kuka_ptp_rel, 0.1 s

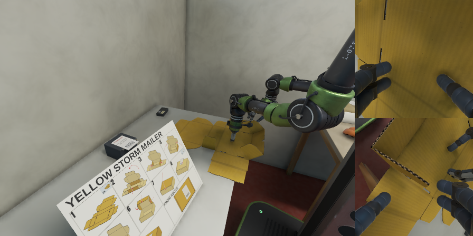R joints 8 -24 111 -7 -87 -65, 347 -204 94, 33 44 -83, 41 73 55, 61, tips 0 -39 145, 12 38 147, -12 38 147. L joints -35 3 78 -5 -88 -32, 418 -56 39, 20 -48 -85, -32 79 -52, 60, tips 0 39 146, 12 -38 147, -12 -38 147. Torso joints 789. Base. Camera 175 776 582, 54 -69 -48, -79 -61 0

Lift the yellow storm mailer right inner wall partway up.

R: PTP_REL {A1 -0.82, A2 -0.42, A3 -0.77, A4 -2.31, A5 1.66, A6 4.83}
R: GRIP(60.7)
L: GRIP(74.4)
